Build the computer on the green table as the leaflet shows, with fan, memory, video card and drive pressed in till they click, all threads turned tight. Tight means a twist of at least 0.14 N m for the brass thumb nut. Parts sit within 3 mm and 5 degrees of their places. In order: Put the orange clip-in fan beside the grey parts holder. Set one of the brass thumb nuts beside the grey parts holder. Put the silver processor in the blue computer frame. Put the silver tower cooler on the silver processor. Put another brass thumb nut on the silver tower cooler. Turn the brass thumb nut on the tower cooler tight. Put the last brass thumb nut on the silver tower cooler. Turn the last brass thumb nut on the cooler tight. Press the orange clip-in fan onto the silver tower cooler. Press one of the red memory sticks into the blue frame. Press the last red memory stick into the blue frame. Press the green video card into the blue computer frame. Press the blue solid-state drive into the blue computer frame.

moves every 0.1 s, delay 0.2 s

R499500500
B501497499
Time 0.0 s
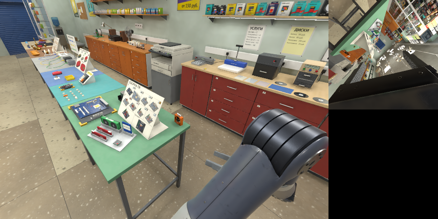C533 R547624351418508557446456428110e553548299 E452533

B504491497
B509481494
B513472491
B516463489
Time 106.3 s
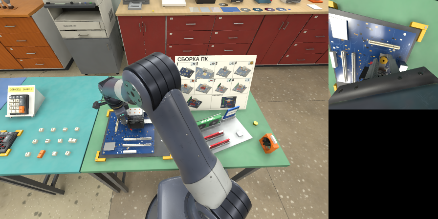C552 R448661357501600500441500580029e495551309 E500552

R501499499500451500500
R501499499501451500500
R501500499500451501500
R501499500500451500500
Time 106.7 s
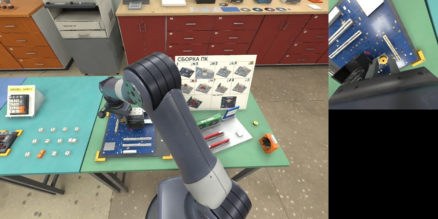C552 R448661357501600500402501517029e495551309 E500552

R501499500500462500500
R500499499500482500500
hold
hold
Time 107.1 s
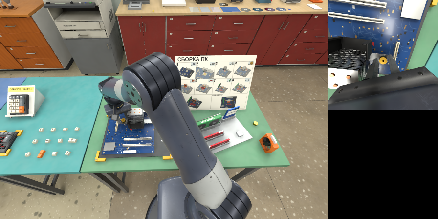C552 R448661357501600500413501451029e495551309 E500552

R501500500500500500471
hold
hold
R501499499
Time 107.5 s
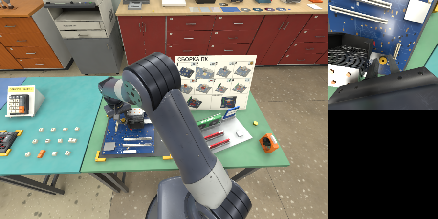C552 R448661357501600500415501447027e495551309 E500552

R501499499500513501500
R501499499500535501500
R501499499500550500500
R501499499500554500500
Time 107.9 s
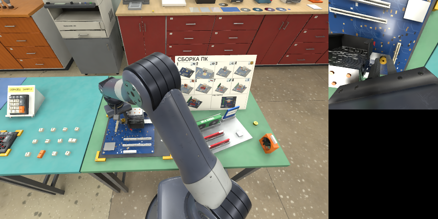C552 R448661357500600500411500454020e495551309 E500552

R501499499500554500500
R501499499500554499500
R501499499500554499500
R501499499500555500500
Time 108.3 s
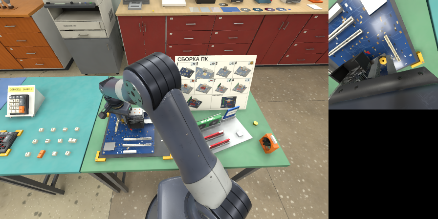C552 R448662357500600500405500532020e495551309 E500552

R501499499500554500500
R501499499500554500500
R501499499500555499500
R501498499500555499500
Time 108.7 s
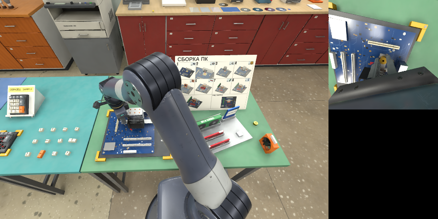C552 R448662357500600500459500591020e495551309 E500552

R501498499501554500500
R501498499501555500500
R501498499500555500500
R501498498500555500500
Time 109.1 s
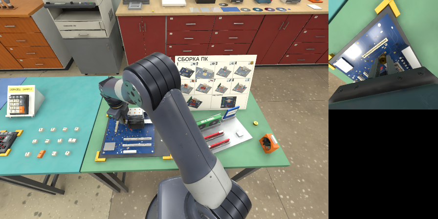C552 R448662357500600500540500591020e495551309 E500552

R501498498500554500500
R501498498500554500500
R501498498500555500500
R501498498500555499500
